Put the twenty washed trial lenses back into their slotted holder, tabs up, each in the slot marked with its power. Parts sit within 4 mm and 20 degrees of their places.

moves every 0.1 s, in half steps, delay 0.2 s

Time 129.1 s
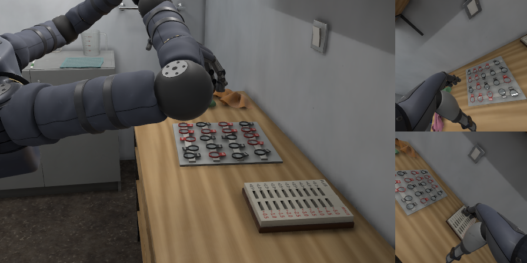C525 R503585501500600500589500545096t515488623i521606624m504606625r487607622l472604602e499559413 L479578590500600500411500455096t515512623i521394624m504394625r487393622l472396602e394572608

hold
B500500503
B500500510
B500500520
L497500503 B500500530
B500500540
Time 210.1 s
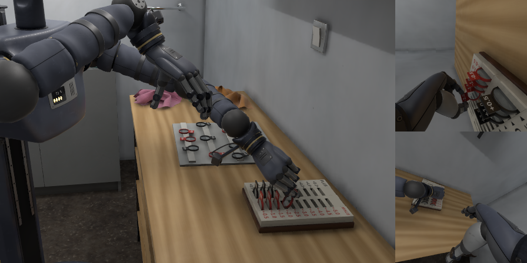C525 R496585467500600500595500470096t515488623i521606624m504606625r487607622l472604602e432559407 L565644484574567507489502599008t515470624i515437625m507456564r490459558l478459553e498606579

L480504497t500498500i500502500r500499500
L482508499t500501500i500499500r500501500
L489508500t500502500i500498500r500501500
L497502500t500503500i500497500
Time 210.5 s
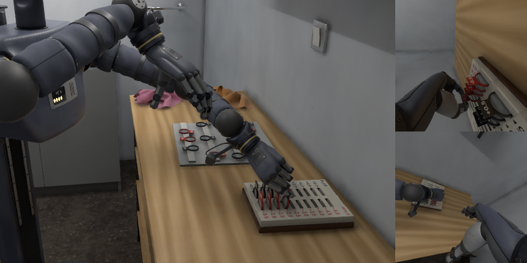C525 R496585467500600500595500470096t515488623i521606624m504606625r487607622l472604602e432559407 L560645483574567507489502599010t515471624i515436626m507456564r490458558l478459552e497608579

Lt500504500i500497500
Lt500503500i500497500m500500502r500500502l500500502
Lm500500506l500501504
L499498501r500501506
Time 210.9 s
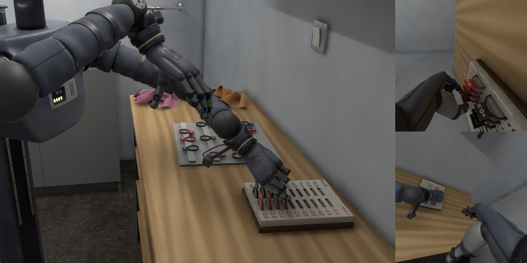C525 R496585467500600500595500470096t515488623i521606624m504606625r487607622l472604602e432559407 L560645483574567507489502599015t515475624i515432626m507456564r490459558l478459553e497608579

L497484506500500503500i500499500m500500503l500500503
L496466518500500506500m499500502r500500504l500500502
L487454549499500513500m499500502r500500502e511464554
L479456581497500520500r500500502l501500501
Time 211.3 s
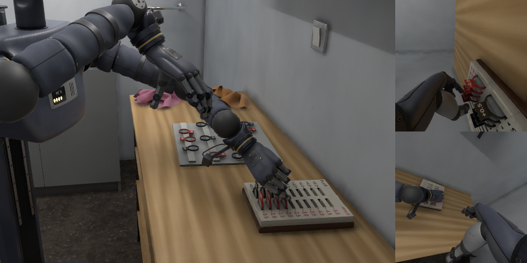C525 R496585467500600500595500470096t515488623i521606624m504606625r487607622l472604602e432559407 L559642485573568507489502599016t515475624i515431626m507456570r490460564l478460557e498606581

L474464599497500525500m500500502l501500501
L472476605497500528500m500500502
L473486606496500530500m500500502l500501501
L473492606496500530500m500500502
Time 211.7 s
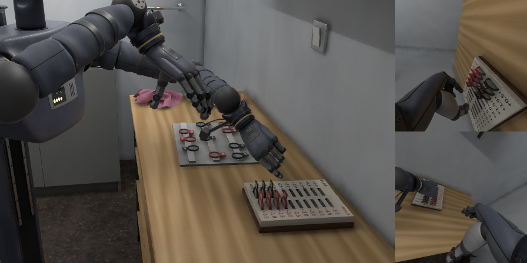C525 R496585467500600500595500470096t515488623i521606624m504606625r487607622l472604602e432559407 L554635504561579505489502599017t515475624i515430626m506456572r490460566l479460558e497599601

L472496607497500531500
L472500607499500530500
L472502607497500528500
L473504606497500528500e455480576
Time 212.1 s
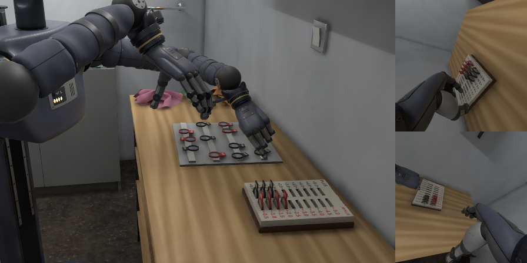C525 R496585467500600500595500470096t515488623i521606624m504606625r487607622l472604602e432559407 L548634524545589503489502599016t515475624i515430626m506457574r490460566l478461559e490596620

L473506606496500530500
L473508606496500530500
L473510606499500530500
L474510607499500530500
